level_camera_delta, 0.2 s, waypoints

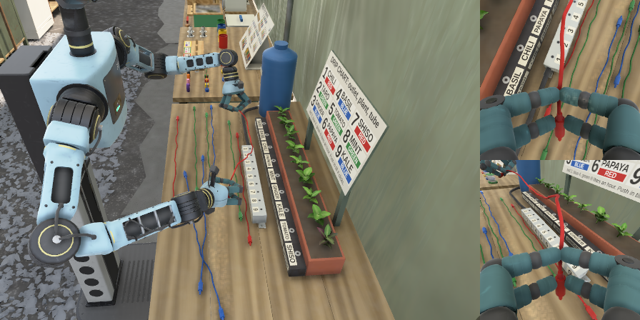R 0 753 789, 51 39 76, 85 -12 -51, 0, tips 19 -6 109, 19 7 109, -19 12 109, -19 -11 108. L 14 769 1236, 18 88 -44, -90 -2 -43, 0, tips 19 6 109, 19 -7 109, -19 -12 109, -19 11 109. Base. Camera 926, 2 63 77, 100 -3 0

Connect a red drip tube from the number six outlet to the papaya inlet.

R499472514539508506501t500504497i500492494m500493495r500506496 L529473480484490492501t500495497i500508495m500507495r500493496 B500500500
